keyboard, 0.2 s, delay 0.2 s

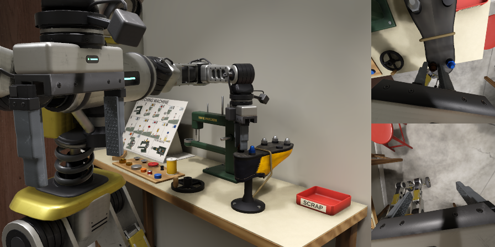R -116 98 359, 0 100 0, -43 0 -90, 110. L 163 233 980, 1 100 0, 26 0 -96, 27. Base. Camera 426, 0 17 99, 100 1 0

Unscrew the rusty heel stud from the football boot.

L> a1 s1 e12
